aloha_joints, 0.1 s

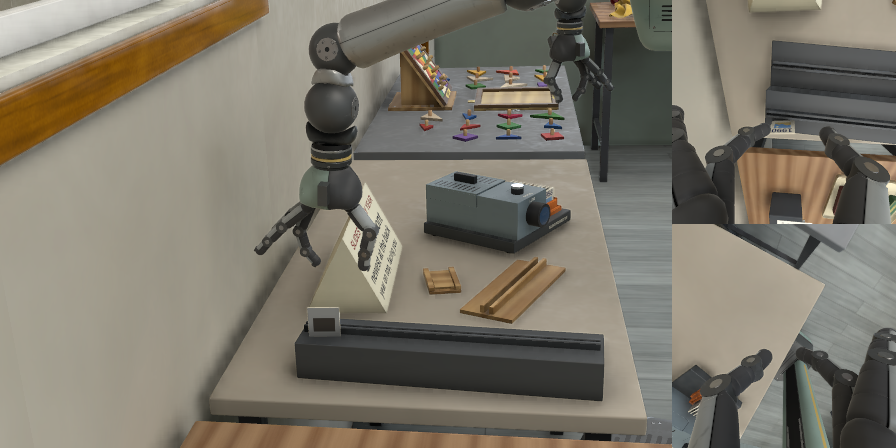R joints 101 85 -118 126 -75 -9 -95, 350 -410 193, 0 0 -100, -72 -70 0, 27, tips 0 -23 145, 23 99 132, 0 21 147, -23 103 129. L joints 96 74 -119 66 -65 11 96, 466 660 172, 7 0 -100, -98 -20 -7, 57, tips 0 51 145, 23 -103 128, 0 -23 147, -23 -103 128. Torso joints 844. Base. Camera -138 1845 702, 42 -84 -34, -90 -43 -6
[1.675, 1.299, -2.084, 1.151, -1.131, 0.193, 1.670, 0.45, 0.000, 0.051, 0.145, 0.023, -0.103, 0.128, 0.000, -0.023, 0.147, -0.023, -0.103, 0.128, 1.771, 1.476, -2.061, 2.196, -1.317, -0.156, -1.650, 0.21, 0.000, -0.023, 0.145, 0.023, 0.099, 0.132, 0.000, 0.021, 0.147, -0.023, 0.103, 0.129, 0.844, 0.000, 0.000, 0.000]

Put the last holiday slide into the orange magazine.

[1.641, 1.208, -2.173, 0.951, -1.060, 0.316, 1.710, 0.45, 0.000, 0.051, 0.145, 0.023, -0.104, 0.128, 0.000, -0.024, 0.146, -0.023, -0.104, 0.128, 1.775, 1.478, -2.058, 2.198, -1.323, -0.153, -1.648, 0.21, 0.000, -0.023, 0.145, 0.023, 0.102, 0.130, 0.000, 0.021, 0.147, -0.023, 0.103, 0.129, 0.842, 0.000, 0.000, 0.000]
